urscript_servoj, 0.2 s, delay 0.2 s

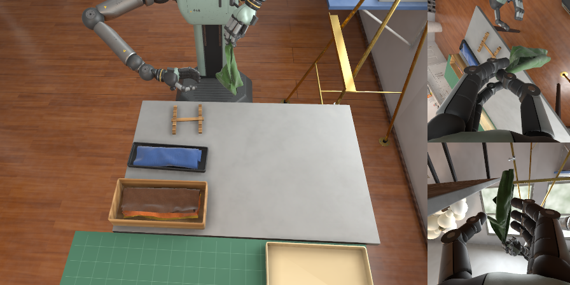R joints 81 63 -111 116 11 26 -20, 497 -41 798, 17 98 -8, -99 17 1, 40, tips 0 -30 145, 23 28 146, 0 28 147, -23 28 147. L joints 132 52 -88 113 -71 30 117, 502 118 1039, 33 -50 -80, -51 62 -60, 0, tips 0 5 144, 23 8 143, 0 -9 150, -23 7 143. Torso joints 483. Base. Camera 1513 134 1870, -54 -6 -84, -5 100 -4
servoj([1.4167, 1.0938, -1.9404, 2.0283, 0.1889, 0.4625, -0.3566]) # right
rq_move(173) # right
set_thumb([0.000, -0.030, 0.145]) # right
set_index([0.023, 0.028, 0.146]) # right
set_middle([0.000, 0.028, 0.147]) # right
set_ring([-0.023, 0.028, 0.147]) # right
servoj([2.3039, 0.9085, -1.5445, 1.9791, -1.2370, 0.5276, 2.0407]) # left
rq_move(255) # left
set_thumb([0.000, 0.005, 0.144]) # left
set_index([0.023, 0.008, 0.143]) # left
set_middle([0.000, -0.009, 0.150]) # left
set_ring([-0.023, 0.007, 0.143]) # left
set_torso([0.483])
set_base([0.000, 0.000, 0.0000])

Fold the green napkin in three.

servoj([1.4126, 1.0929, -1.9371, 2.0289, 0.1867, 0.4601, -0.3581]) # right
rq_move(172) # right
servoj([2.2992, 0.9107, -1.5396, 1.9806, -1.2405, 0.5265, 2.0396]) # left
set_thumb([0.000, -0.008, 0.137]) # left
set_middle([0.000, 0.008, 0.142]) # left
set_torso([0.526])
set_base([0.000, 0.000, -0.0002])
